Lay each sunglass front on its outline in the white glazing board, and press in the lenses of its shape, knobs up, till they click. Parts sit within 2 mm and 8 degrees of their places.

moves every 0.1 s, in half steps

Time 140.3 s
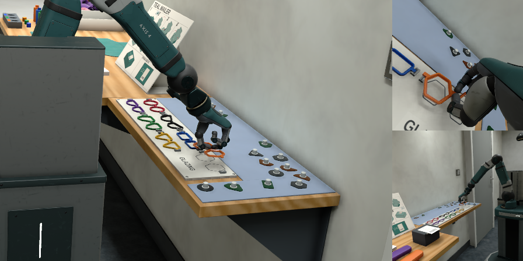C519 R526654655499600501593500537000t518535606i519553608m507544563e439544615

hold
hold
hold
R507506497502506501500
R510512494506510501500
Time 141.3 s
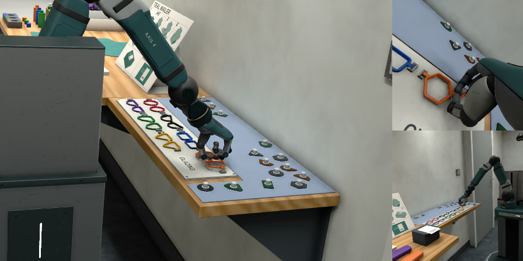C519 R528661654499600504595500531000t518535606i519553608m507544563e444546617

R500512500
hold
R500504500
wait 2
R500500500t502513493i503488491m500501500
Rt501505498i501495498m500501500
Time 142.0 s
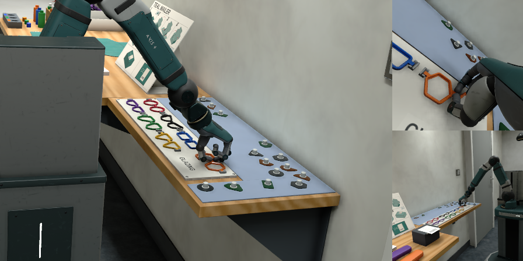C519 R528662655499600504595500531000t517535606i519553608m507545563e445547617

Rt500499500i500501500m500499500
Rt500497500i500503500m500499500
Rt500494500i499506500
Rt500490502i499512500m500499505
Rt500490502m500500506
Rt500495501i499508500m499501507
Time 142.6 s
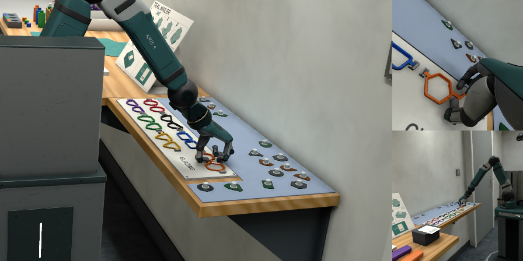C519 R528662655499600504595500532014t517525607i518564608m507543568e445547617

Rt501500500i499502500m499500506
R500498500t500497499i499505500m500500505
R500488500i499504500
R500476500t499498500m500500502
R500458500t500501500
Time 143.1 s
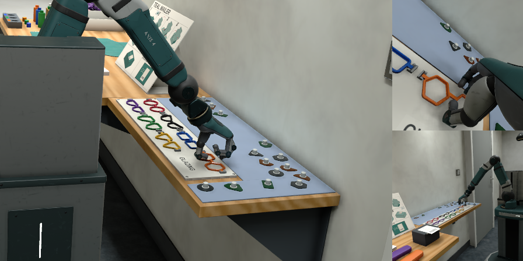C519 R528659655499600504595500532019t517523606i517570608m506544574e444546617

R500444500
R500446500t500501500
R500458500
R500478500
R500492500
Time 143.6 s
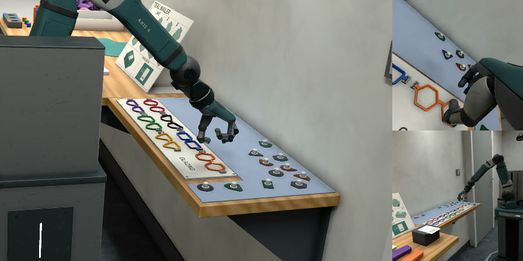C519 R528648655499600504595499531018t517524606i517570608m506543574e436544614

hold
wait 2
Rt500498504i499503506
Rt501489513i498514514
Rt502476517i498527516
Rt501469513i500530509
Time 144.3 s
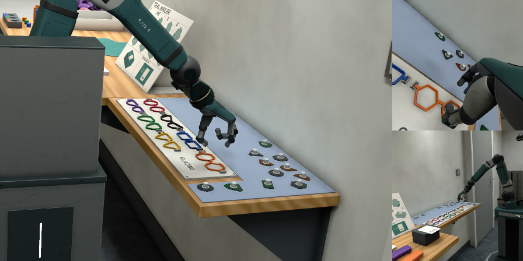C519 R528648655499600504595500531035t518514619i515585622m506543574e436544614

Rt500474504
Rt497486499i501509499
hold
hold
Rt499499500
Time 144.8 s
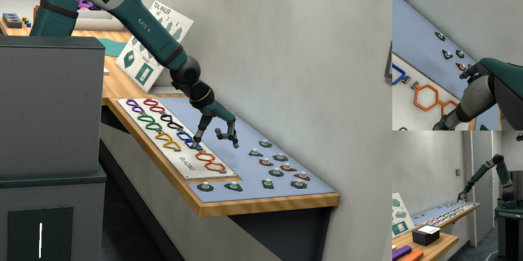C519 R528648655499600504595500531071t516488623i515606624m506543574e436544614

Rt499510501i500495501
R508500502498498499500t500516501i500489501
R519502504495494497500t500512501i500486501
R537504508490486494500t500509500i500486500
R553502513487480490500t500503499i500487500
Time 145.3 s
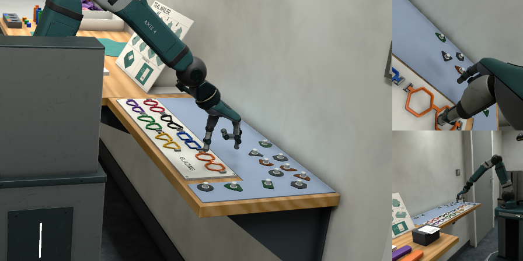C519 R532649655501600500593499537049t515503626i515591625m506543574e440545615

R566504518484474488500t500502498i500487500
R574506521481472484500t500509499i500487500
R577506520480470483500t500511500i500488500
R575506519480472483500t500511500i500488500
R569506518481474484500t500511500i500494500
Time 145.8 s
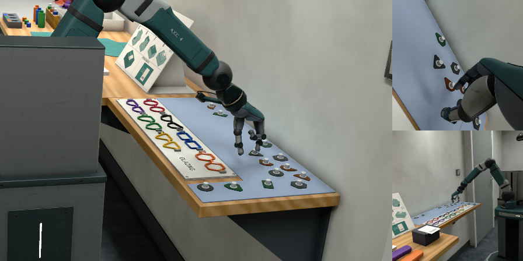C519 R554650660517597484579496561027t515515624i516570625m506543574e454551621

R559506514485478486500t500510500i500496500
R543502509487484490500t500510500i500497500
R526500506492490493500t500501500
Rt501511497i502485496m500500498
R502500501t500503499i500497499m500501500
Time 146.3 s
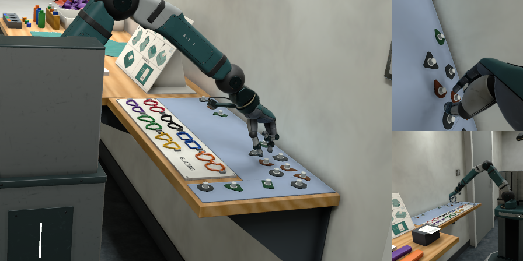C519 R563651662525594478572497570010t516527623i517560624m506543573e461555623

R500500500t501515497i501488497m500500498
Rt499499501i498507502m500500501
Rt500504500i500497500m500499500
R501502505t499494502i499508502m500500502
R504504509500498500500i499505501m500500501
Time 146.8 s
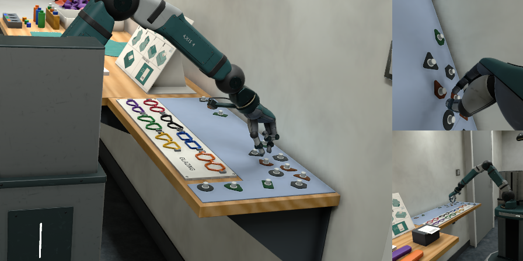C519 R563651663526594479572496570007t515530624i516561625m506543574e461555623

R507510516498496499500i499506501
R508514519
R505518515500498500500
R504520509
R500520504
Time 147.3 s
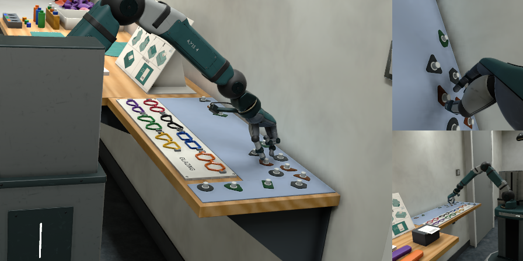C519 R564655666526594479570497571012t515528625i515565625m506544575e464558626

R499518502
R500512500
R500508500t500506500i500496500
hold
Rt500506500i500496500
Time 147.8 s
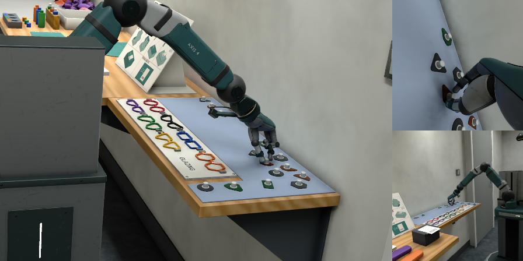C519 R564658666526594479570496571006t515532625i515562625m506544574e465559626

Rt500505500i500495500
Rt500505500
Rt500503500
Rt501504499i501496499m500500499
Rt501508497i501493497m500500497
Rt501511496i502490496
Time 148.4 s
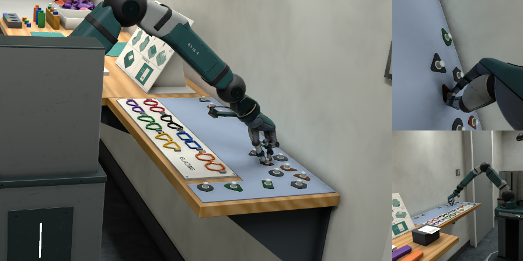C519 R564658666526594479570496571002t515535625i516560626m506544573e465559626

R500500500502502501500t501510496m500500497
R501498498505508503500t501511497i502490497m500500497
R503498499509514508500m500500497
R504498498513522513500m500500497
R504500498517528515500
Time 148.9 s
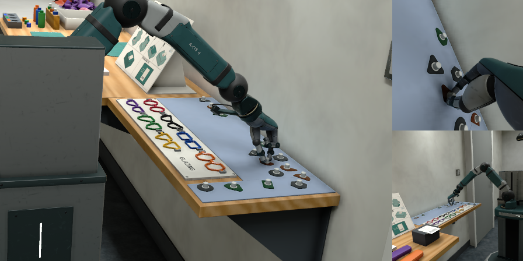C519 R564658666519597483577496564001t515536624i516559625m506544569e466559626

R505498496521530515500i501489497m500500497
R503500495522532513500
R503500495523532512500
R500500496524532510500m500500497
R500500496523532509500
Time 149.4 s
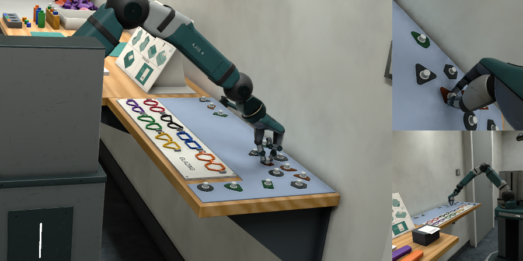C519 R565657666505600500593496538000t514536624i516559626m506544566e467560625

R501502494524532507500
R501502494524534507500t504511496m500501498
R500502493525534505500
R499502495526532504500
R498502496524528503500
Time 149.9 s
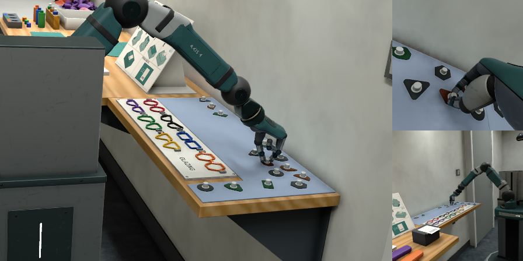C519 R565657665502598522600496507001t514536624i516559626m507545563e466559624

R498504496521524501500
R498504496514516499500
R498504499509510501500t503507498i501492497
R498504499504506500500t501502499i500497499
Rt500499500i500501500
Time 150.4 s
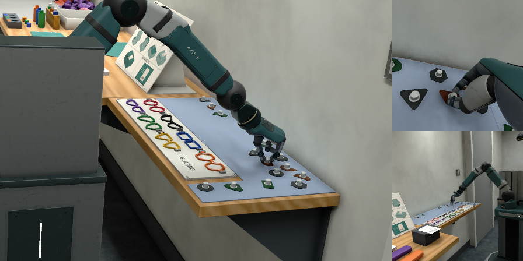C519 R565657665506594533600496493001t514536624i516559625m507545562e465558623

Rt500497500i500503500
Rt500495500i499505500
Rt501493500i499507500m500499505
Ri499504500m500499504
Rt501497500m500499508
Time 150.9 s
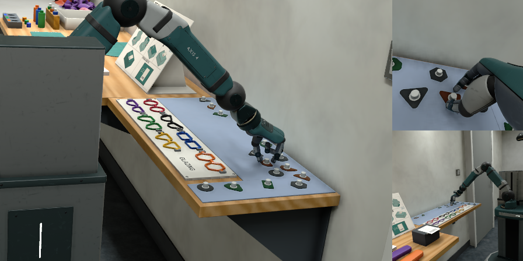C519 R565658665506594533600496493012t514529624i515566626m507544566e465558623

R500498500m500500505
R500492500498498499500m500500503
R500486500m500500502
R498476499494492499500m500500502
R497468498487486499500
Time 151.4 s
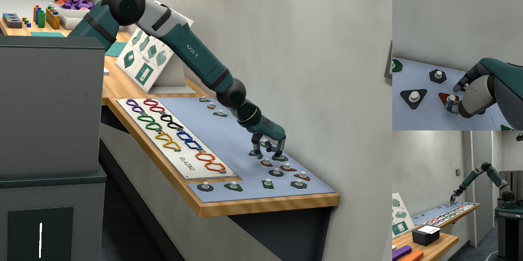C519 R565655665506595531600495495012t515528624i515567626m507543571e464557622

R495472497482480499500m500500502
R494482494478476498500m499500502
R494490494474472496500
R494496494474470496500
R493500496476472497500m500500501
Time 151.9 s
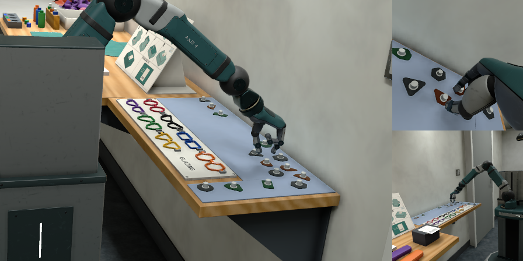C519 R563650662503599512598494519012t515528624i515567626m506543573e462556622

R493500496480476498500
R495500497488484497500
R497500498491490499500
hold
hold
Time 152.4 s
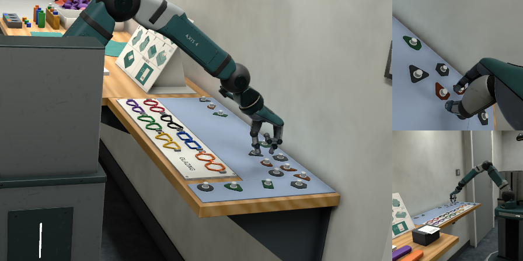C519 R562651661504600501594496533012t515528624i515567626m506543574e462556622

R504502505500500500500
R508504510
R512508514500498500500
R513512517
R511518516501498498500
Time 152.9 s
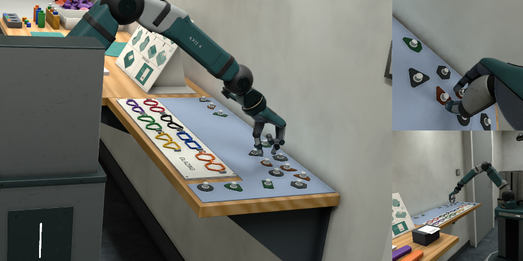C519 R564652664504600501594496534012t515528624i515567626m506543574e464558624

R507522509
R502520504
R499518502
R500512500
R500508500
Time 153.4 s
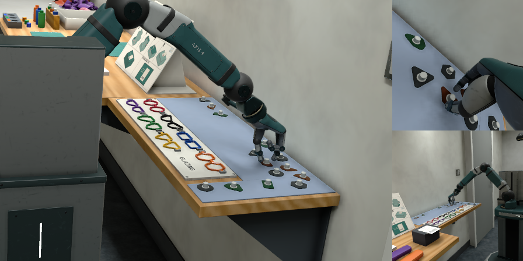C519 R565657665504600502594495535012t515528624i515567626m506543574e467560625

hold
hold
Rt501504501i501494500
hold
Rt500504500i500494500
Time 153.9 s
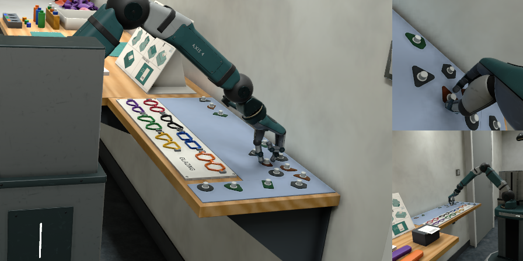C519 R565658665504600502594495535008t515530625i516563626m506543574e467560625

Rt500506500i500494500
Rt500506500i500494500
Ri501493500
Rt500503498i501495498
Rt501507497i502492496m500500497
